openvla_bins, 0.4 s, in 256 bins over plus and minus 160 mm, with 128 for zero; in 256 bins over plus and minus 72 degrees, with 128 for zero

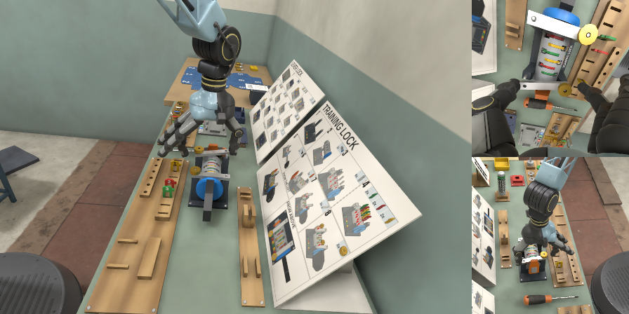R -75 -22 732, -12 83 54, -96 3 -26, 112, tips 0 -70 176, 30 124 157, 0 65 178, -30 124 157. Camera 487, 12 -83 -54

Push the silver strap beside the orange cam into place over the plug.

128 123 125 128 128 128 161 128 129 127 128 128 128 128 128 128 128 128 128
